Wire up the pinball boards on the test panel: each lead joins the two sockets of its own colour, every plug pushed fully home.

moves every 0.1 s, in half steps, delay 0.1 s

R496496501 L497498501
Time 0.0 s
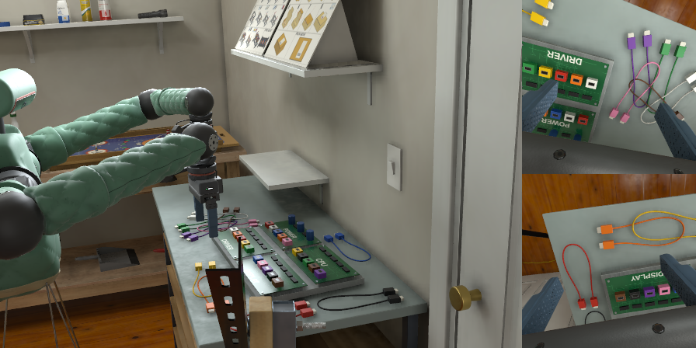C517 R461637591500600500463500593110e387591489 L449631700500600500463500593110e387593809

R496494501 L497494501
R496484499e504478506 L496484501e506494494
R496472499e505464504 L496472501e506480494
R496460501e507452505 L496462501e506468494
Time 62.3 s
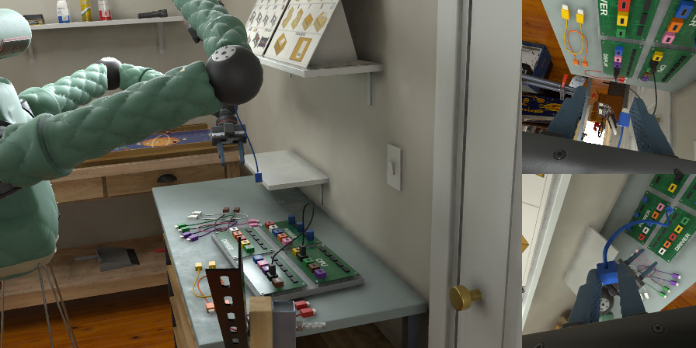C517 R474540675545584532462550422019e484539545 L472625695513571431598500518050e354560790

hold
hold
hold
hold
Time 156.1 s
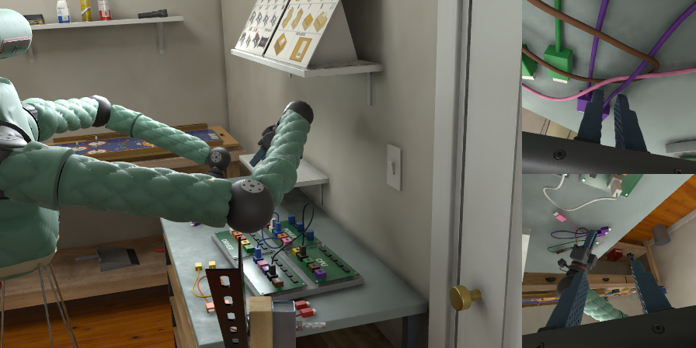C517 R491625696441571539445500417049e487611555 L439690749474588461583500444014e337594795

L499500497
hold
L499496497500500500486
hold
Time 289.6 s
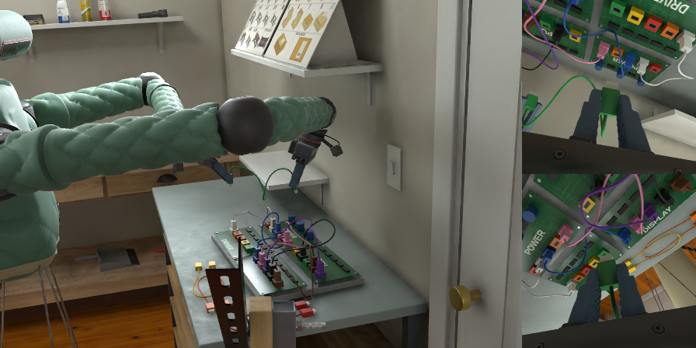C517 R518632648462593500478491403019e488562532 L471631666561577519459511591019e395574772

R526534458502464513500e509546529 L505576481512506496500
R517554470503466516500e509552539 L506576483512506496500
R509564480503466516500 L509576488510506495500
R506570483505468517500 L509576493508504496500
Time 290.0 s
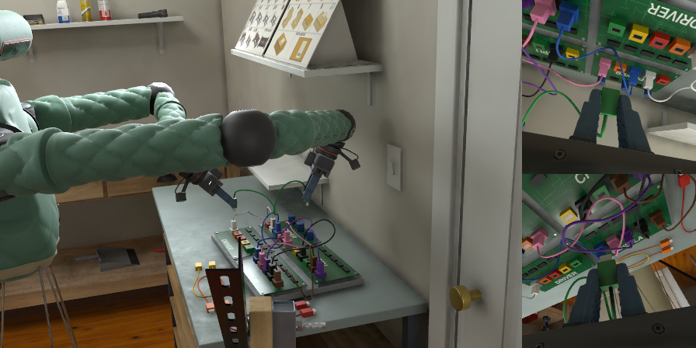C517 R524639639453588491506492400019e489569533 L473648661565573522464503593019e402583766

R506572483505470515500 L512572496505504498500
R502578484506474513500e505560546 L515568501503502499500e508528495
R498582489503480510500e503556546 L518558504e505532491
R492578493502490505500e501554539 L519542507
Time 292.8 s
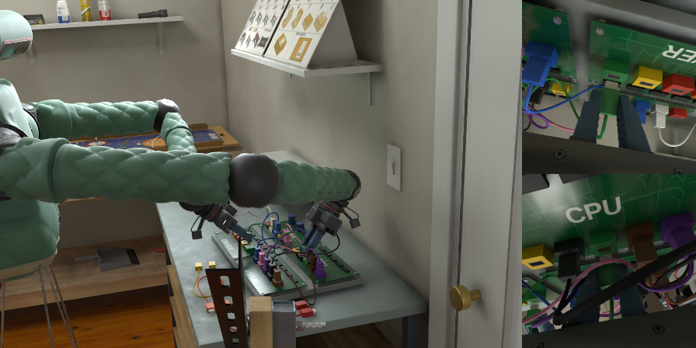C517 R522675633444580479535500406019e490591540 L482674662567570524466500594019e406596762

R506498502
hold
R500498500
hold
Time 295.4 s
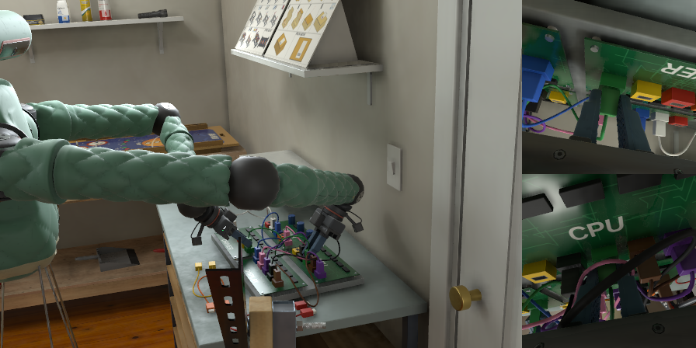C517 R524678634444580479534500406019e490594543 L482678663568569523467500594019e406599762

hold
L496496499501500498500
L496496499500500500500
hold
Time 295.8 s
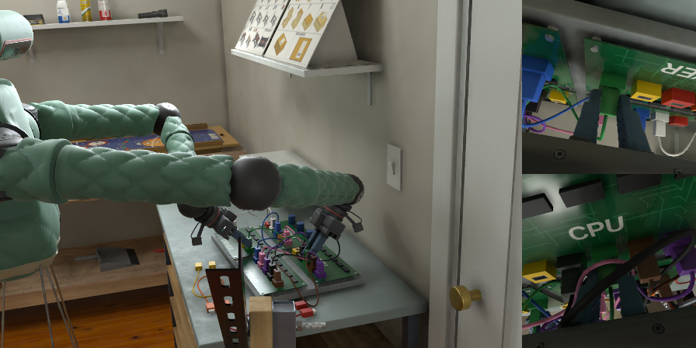C517 R524678634444580479534500406019e490593542 L482678663568569523467500595019e406599762

hold
hold
R494494498499500502510 L496496499501500498510
R494494498499500502507 L496496499501500498507
L496496499500500500500
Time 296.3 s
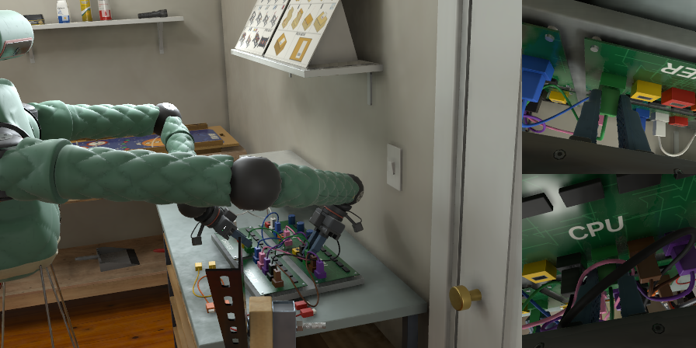C517 R524678634444581480534500406019e490593541 L482678663568569523467500595021e406599762

hold
L498498499
R500502500500500500500 L494496498
R500500500 L487490495
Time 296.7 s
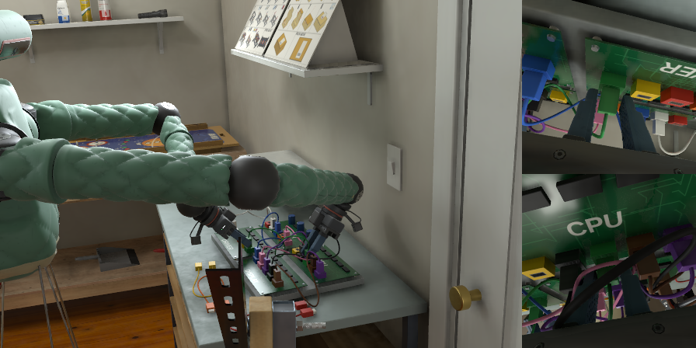C517 R523678634444580479534500406024e490593542 L482677662568570523467500595026e406598762

L474472491
L462454486499498502500
L460442486496496505500
L466432488490494509500
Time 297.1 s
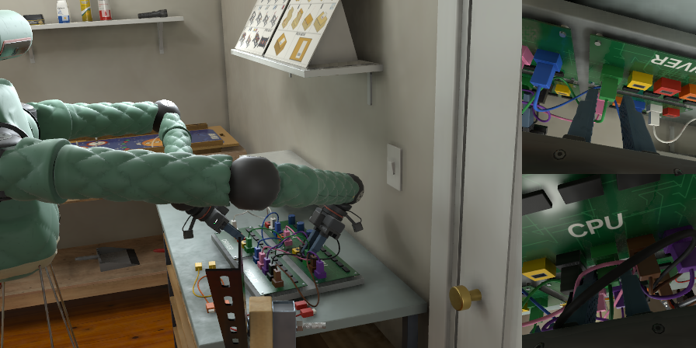C517 R523678634444580479534500406024e490593542 L476671660567571523466501594026e405596762

L476426491484490515500
L485422495479486522500
L489424496479484524500
L489422496480482525500
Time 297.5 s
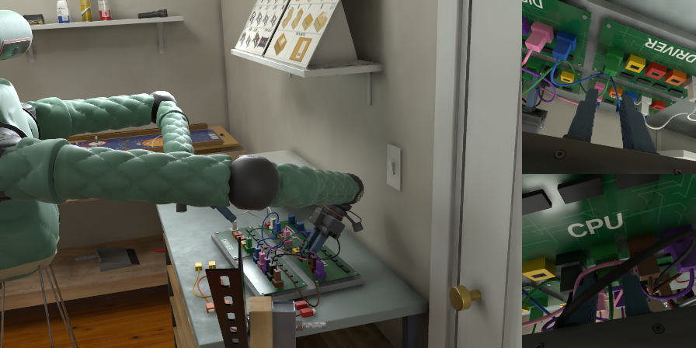C517 R523678634444580479534500406024e490593542 L471655659555581519458508591026e403589765

L489420496480480525500
L491424497480480525500
R500494500501500498500 L492440504481478519500
R504482501501500496500 L497454509480474514500
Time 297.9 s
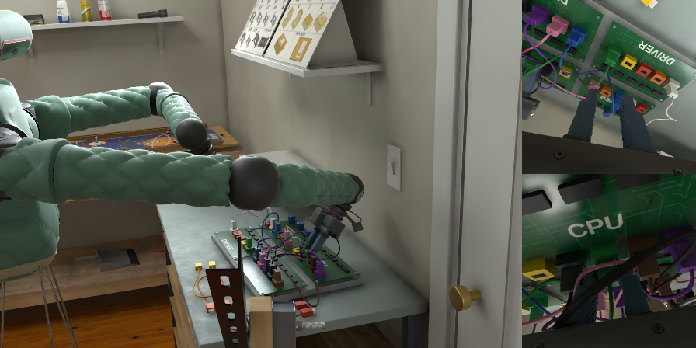C517 R523678634444580480534500406025e490593542 L469639658537592513444512582026e401581767

R508460503500502494500 L499468515482470508500e487502512
R508438503500504494500 L500478517483468505500e484506514
R508420503500508487500 L500482519482468502500e482512515
R506412502499512480500 L500484519482466504500
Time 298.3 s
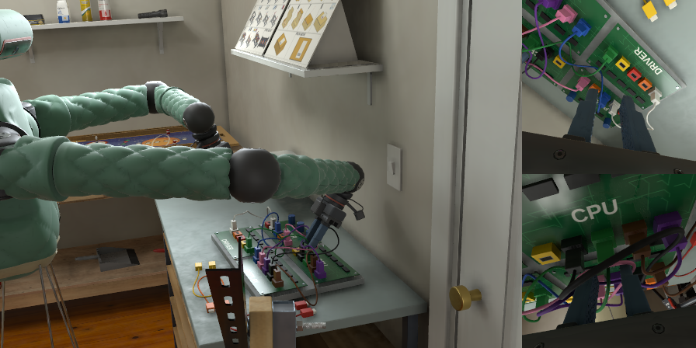C517 R525668635447583481532499405026e490589540 L470633662529595507426518564026e398580770

R504408499499516474500 L501486520483468505500
R504408499499520472500e498440482 L503490520485466505503
R504408501500522470500e495432483 L503492522485466505500
R499412504501524473504e495444485 L503496522485468505504
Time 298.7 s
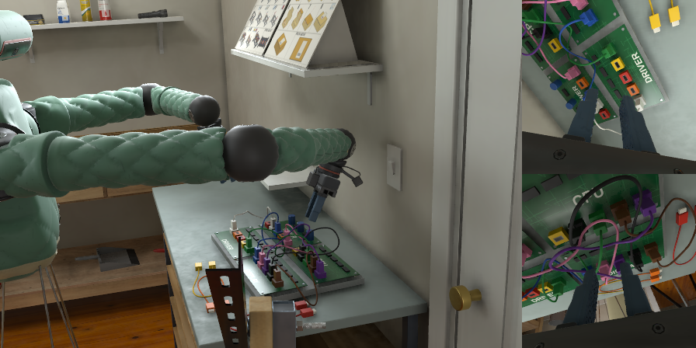C517 R527646635465593487516492402026e489571531 L471630667524597501410522537029e392582774

R483420505503526480500e493462478 L504498525485466505500
R463434508505528485504e494474476 L504496525485466505500
R440454512508530490500e493484472 L503496522485468505500
R422470515510534495500e494494470 L503496522487468508500
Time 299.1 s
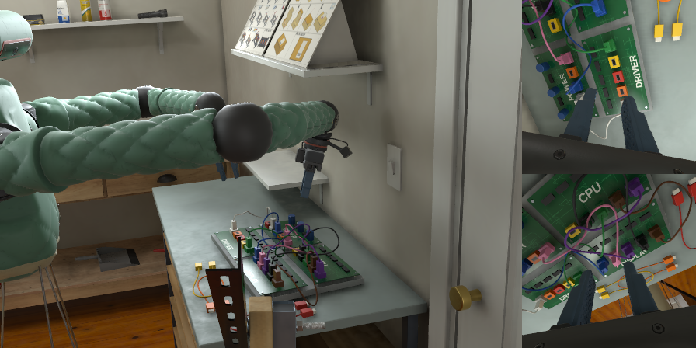C517 R522633637475597495496494400034e487563524 L472630673520598496403521514030e388585776

R412484515511536498500e494500470 L502496524487466508500
R407494517511536500500e494504470 L502496524487466508503
R407498517511534500500e495508477 L502496524488466509500
R408498518512534502500e496506482 L503496522488466510505
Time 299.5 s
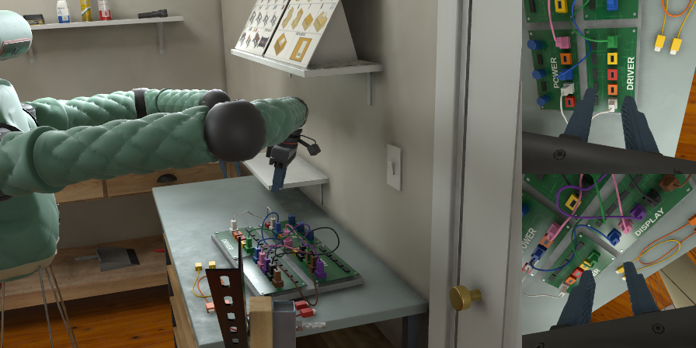C517 R500630641479597511467503406034e484560512 L472630679515598490402513483032e382587780

R407498517513536505500 L505496523488466510500
R404498519513536505500 L504494525488466510500
R405498517513534505500e497504490 L502494524490466511500
R409498516512534507500 L501496522490466511500
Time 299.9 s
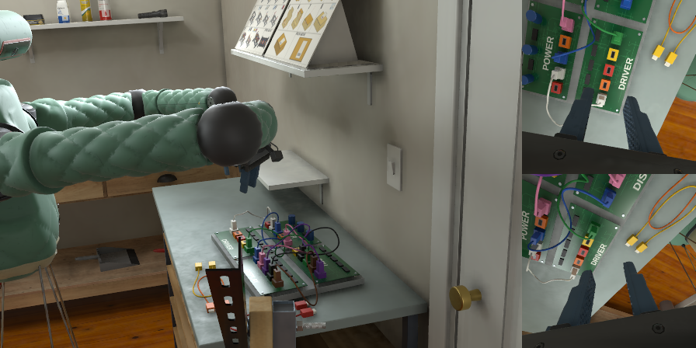C517 R482630645481595524445510417034e483560508 L474629684511598485408504460035e380588781

R413504518512534509500 L503496522490466511500
R420516516514534509500 L504496525491466512504
R441536511514532509500e503528492 L504496525491466512500
R459560507513532511500e505542493 L505496523491466514505
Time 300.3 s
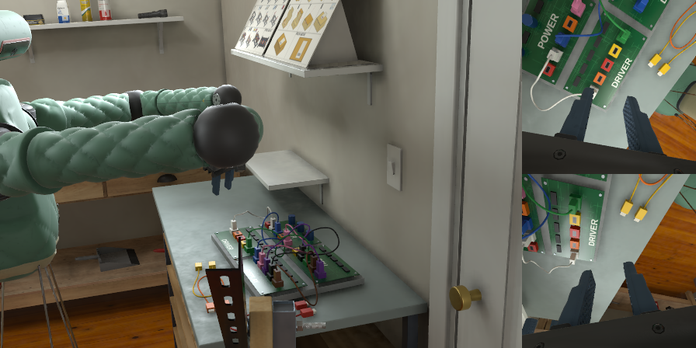C517 R463635649484591539423514438034e482561504 L475629690506598479424491435036e376589783

R474574508515532512500e505554498 L503494522491468514500
R481584506514532514500 L503494522493468514500
R483586505514532514500 L503494522493466514500
R482584504514530514500 L503496522493466514500
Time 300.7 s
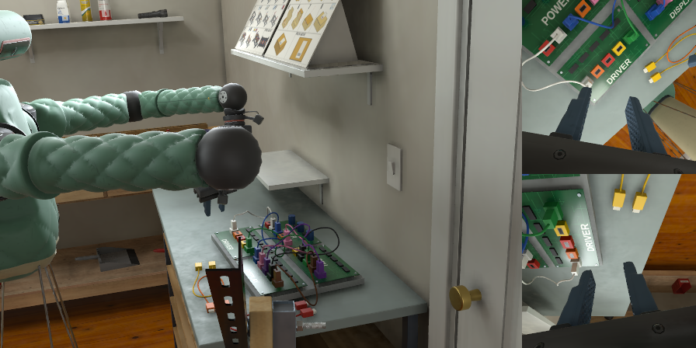C517 R459653652487584552409511460034e482574502 L476628695501596473445479419040e374590784

R482586502515530516500e499584491 L503494522495468515500e503496499
R482584502515528516500 L503494522494468517503
R484580503512524513500 L503494522494468517500
R489572502509518512500 L503496522494468517500
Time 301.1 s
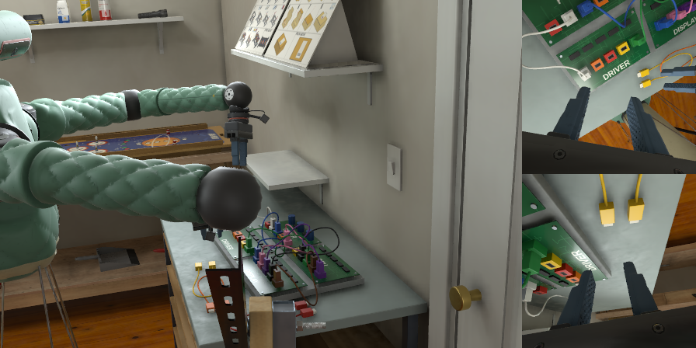C517 R455672653490577563402503480034e481593499 L477628701496595468470469410043e372589785

R494550500506510506500 L505494523494468517500
R494532498 L502494524496466518503
R496512499 L502494524496468518500
R498502499500500500500 L502494524496468518500
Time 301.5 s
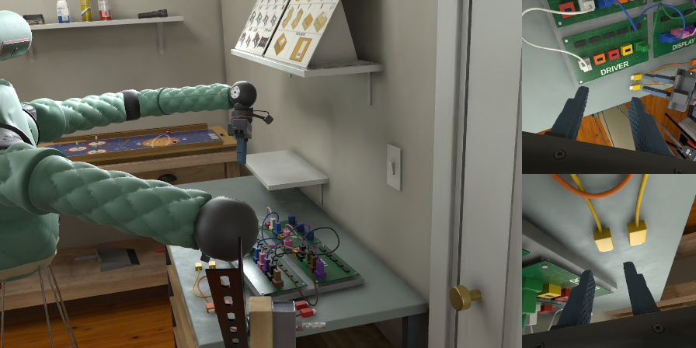C517 R455680653490575566401500485034e479601498 L478627706493593464494464407046e371589786

L502496524497468520500
L503496522497470520500
L505494523497468520500
L503492522497470520504
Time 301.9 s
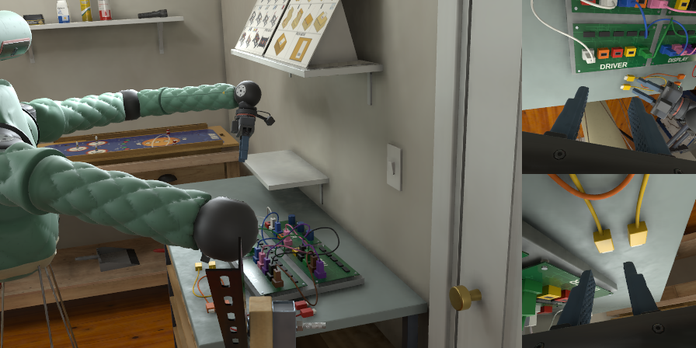C517 R455680653490575566401500485034e479601498 L479627712488590459522462410046e370588786

L501492522497470520500
L501494520500472519500
L502496513499480515500
L502496507499488508500
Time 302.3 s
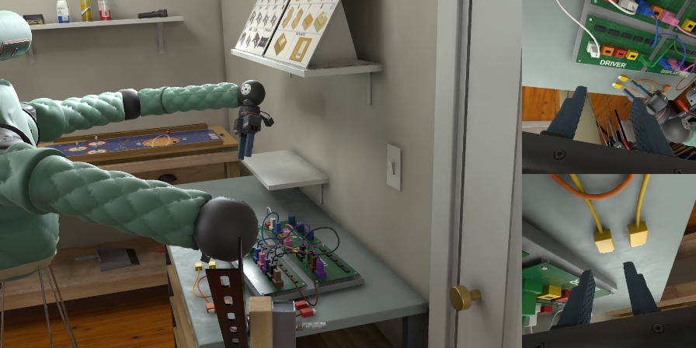C517 R455680653490575565401500485034e479601498 L480626717484587454548466419050e369588786

hold
hold
hold
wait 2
L498496495
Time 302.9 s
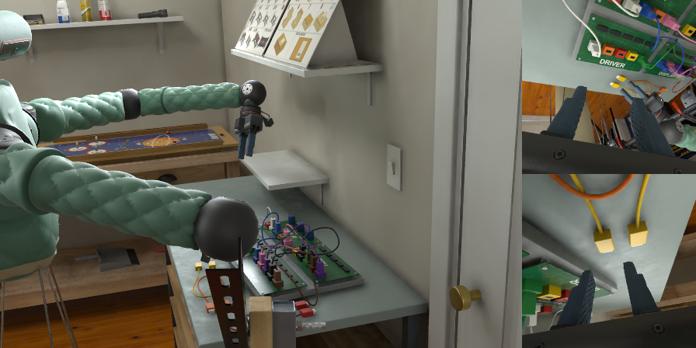C517 R455680653490575565401500485034e479601498 L480626718484587454550467420050e369588786

hold
hold
R497498497500500500497
R496506499504502501497
R496516499508502501500
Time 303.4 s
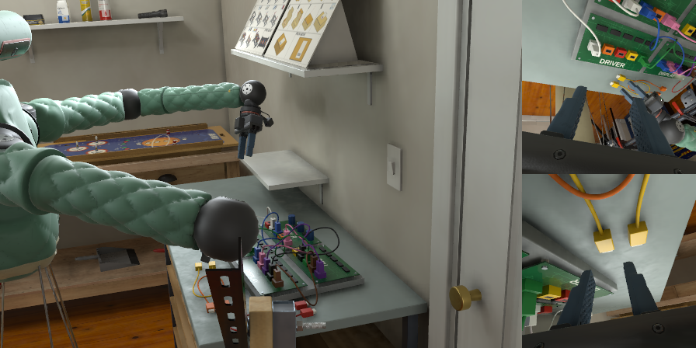C517 R455680653490575565401500485034e479601498 L480626717484587454550467420050e369588786

R498528499508502501500e496526501
R498536499508502501500e495528507
R496532499e498522506
R497522497e499516508
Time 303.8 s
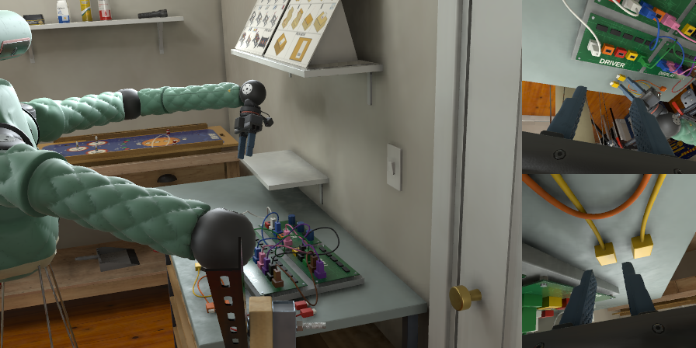C517 R455687653490571570401500487031e477609496 L480626717484587454550467420050e369588786

R498510499
R496504499
hold
R499498497
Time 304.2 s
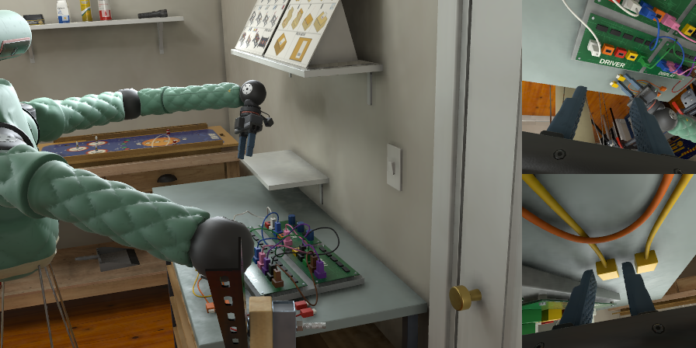C517 R454690653490571570401500487031e477610496 L480626717484587454550467420050e369588786

R499498497500500500470
hold
hold
hold
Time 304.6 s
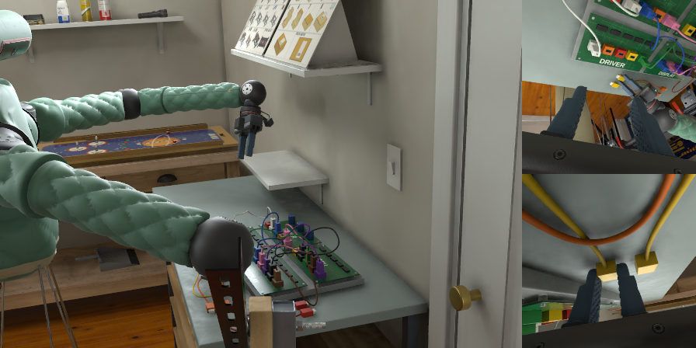C517 R455690653490571570401500487019e477610497 L480626717484587454550467420050e369588786

R498496499
R497488497501500498500
R498476495499500496500
R498454493499498491500
R499436491496496488500
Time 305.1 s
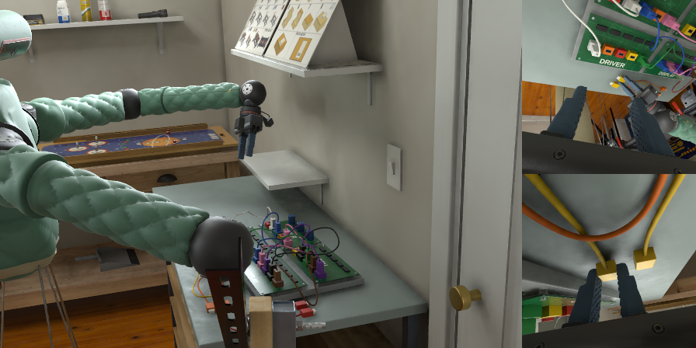C517 R455687653492571570401502487019e477608495 L480626717484587454550467420050e369588786

R498422489495494483500e512440502
R498416489494494481500
R498412489494494481500
R500410487494494481500
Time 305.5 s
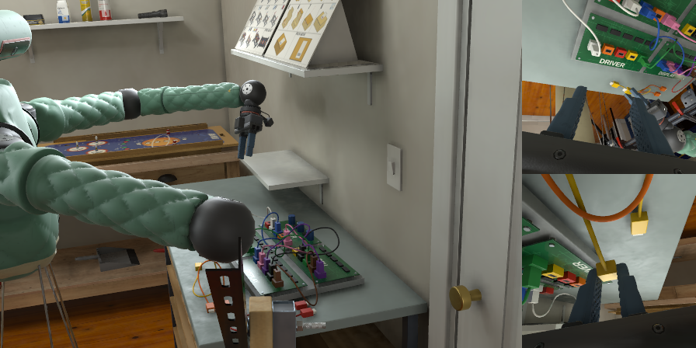C517 R455670651499574567403514482019e479595494 L480626717484587454550467420050e369588786

R500410487492492480500e508426507
R498412487492492480500e507422509
R500410487491492478500 Le513498494
R500408487491492478500
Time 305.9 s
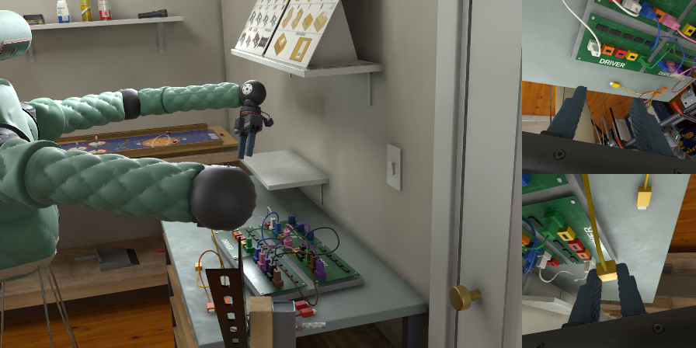C517 R455653649506577563406526477019e479583494 L480626717484587454550467420050e369588786

R498410489491492478500
R500412489491492478500
R500408489491492478500
R500410489488492479500
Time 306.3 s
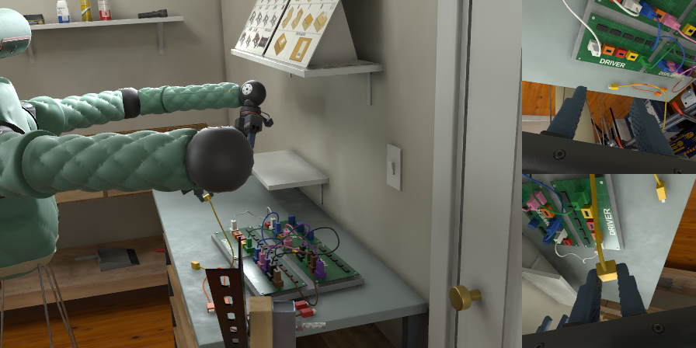C517 R456631646517580558415541468019e478562495 L480626717484587454550467420050e369587786

R499408491488492479500e489422513
R498410493488492479500e486424514
R500408494489492477500e485430512
R502408494488492479500e484432509
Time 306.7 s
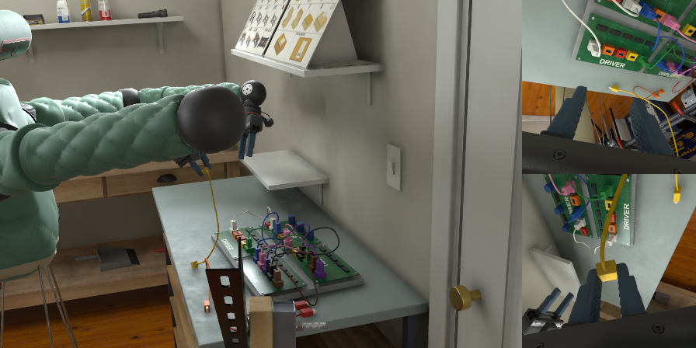C517 R456614645525581553423550460019e476549497 L480626717484587454550467420050e369588786

R503406497488492479500e483434513
R506410500488494479500e484436515
R509420505490494481500
R508434507492494487500
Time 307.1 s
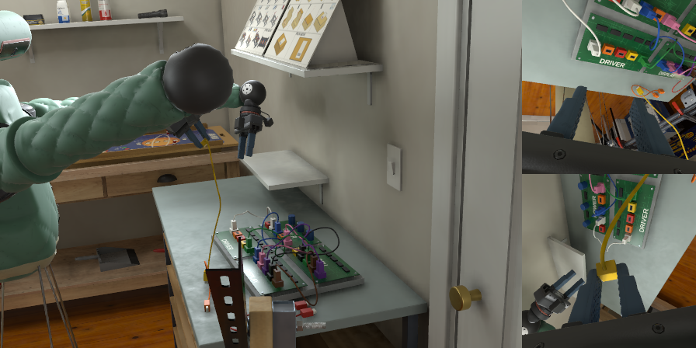C517 R457594645535581547435558451019e471532499 L480626717484587454550467420050e369587786

R506452506493496491500
R505466504496498492500
R502482501
R499492497
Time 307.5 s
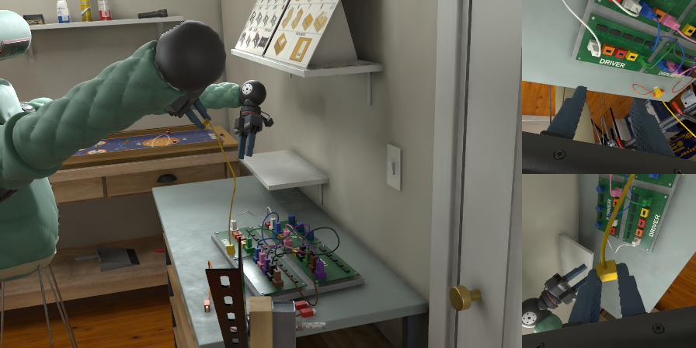C517 R459582647541580544442560445019e469525502 L480626717484587454550467420050e370587786

hold
hold
hold
hold
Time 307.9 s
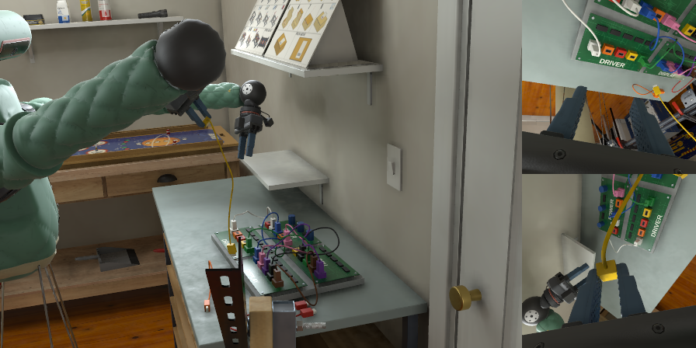C517 R459582647541580544442560445019e469525502 L480626717484587454550467420050e369587786

R497498497498500499500
hold
hold
hold
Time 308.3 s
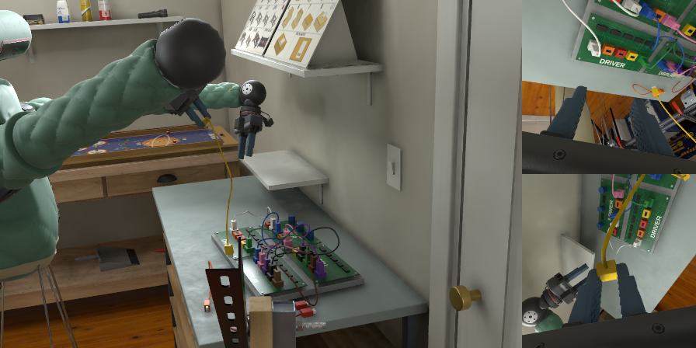C517 R459582647541580544442560445019e469524502 L480626717484587454550467420050e369587786

hold
hold
hold
hold
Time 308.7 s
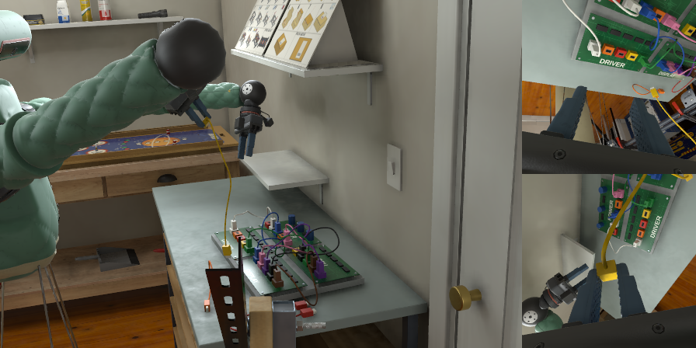C517 R459582647541580544442560445019e469524502 L480626717484587454550467420050e369587786

hold
hold
hold
hold
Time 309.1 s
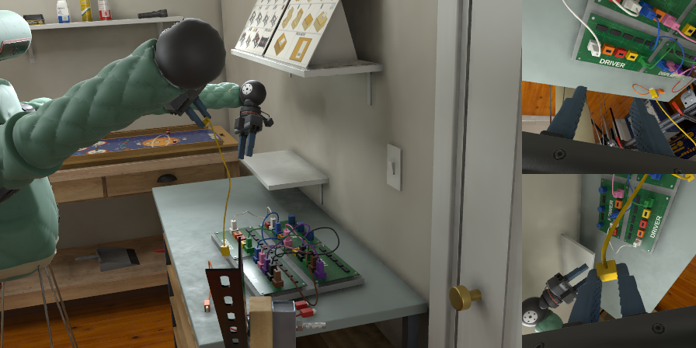C517 R459582647541580544442560445019e469524502 L480626717484587454550467420050e369587786

hold
hold
hold
hold
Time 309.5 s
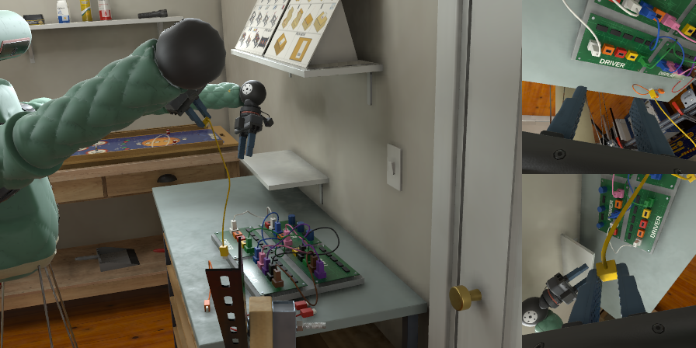C517 R459582647541580544442560445019e469524502 L480626717484587454550467420050e369587786

hold
hold
hold
hold
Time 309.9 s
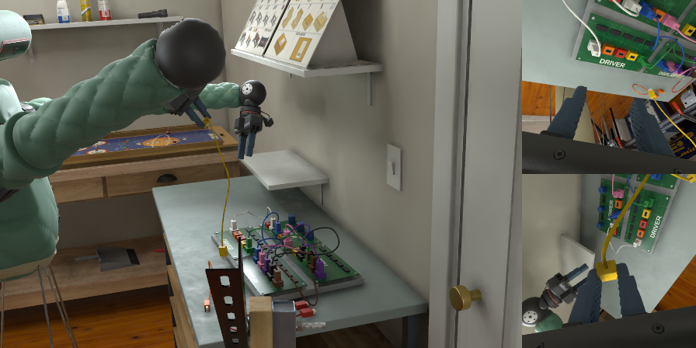C517 R459582647541580544442560445019e469524502 L480626717484587454550467420050e369587786

hold
hold
hold
hold
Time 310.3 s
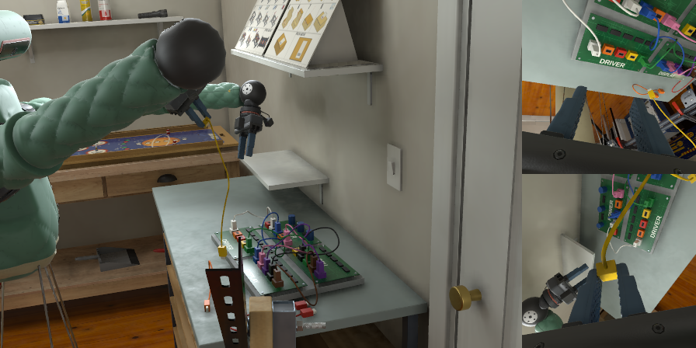C517 R459582647541580544442560445019e469524502 L480626717484587454550467420050e369587786

hold
hold
hold
R502482501499498496500
R508462507495496492500e496482516
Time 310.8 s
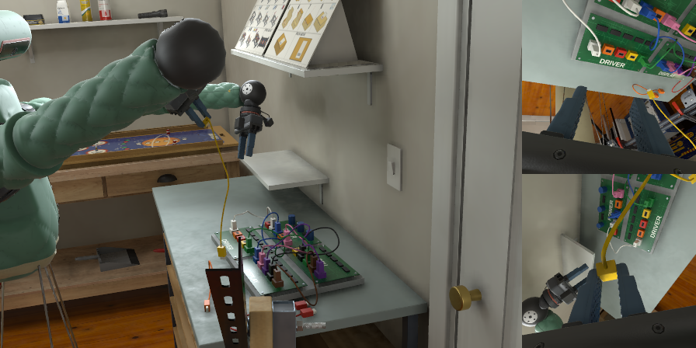C517 R459582647541580544442560445019e469524502 L480626717484587454550467420050e369587786

R514436516491494488500e489462526
R517416523489494483500 L499496497499498502500
R520404528487494483500 L500496489501496504500
R522402533489494483500 L504496476501492509500
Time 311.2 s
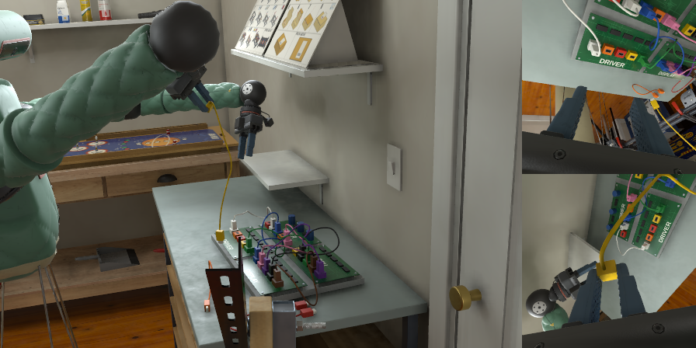C517 R462567652547579540451561438019e465513509 L480626717484587453551467421050e370587786

R525408532491494484500e486458544 L511494457499484515500
R524422528490496486500e487462542 L517492442500478519500
R522430527490496486500e493470544 L519490435500474523500
R519446524491496488500e498480542 L519488437499474525500
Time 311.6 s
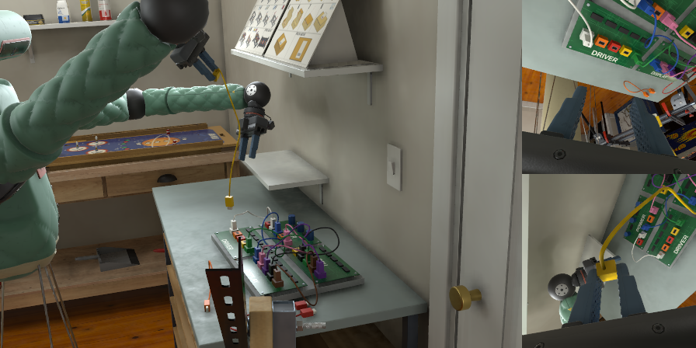C517 R467551659553577536459560431019e462505515 L482626709480585451563473427050e376587783

R516460525493496489500e500486540 L519490435499474525500
R515476524495496492500e504494537 L517492434499474525500
R512488521495498492500 L517490436501476526500
R512492515496498494500 L517490442502478524500e553496466
